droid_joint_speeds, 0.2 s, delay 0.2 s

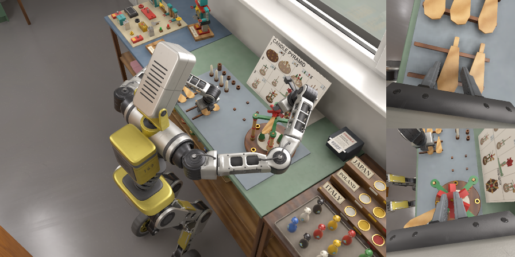R joints 92 46 -73 70 116 -91 -59, 536 -209 285, 2 58 -82, 100 -4 0, 13. L joints 78 27 -100 94 65 -98 150, 451 179 29, 8 43 -90, 98 -18 0, 45. Torso joints 361. Base. Camera -423 -808 1508, 39 49 -78, 75 -66 -4

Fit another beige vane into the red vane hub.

[0.00, 0.00, 0.00, 0.00, 0.00, 0.00, 0.00, 0.88, 0.00, 0.00, 0.00, 0.00, 0.00, 0.00, 0.00, 0.59, 0.000, 0.000, 0.000, 0.00]
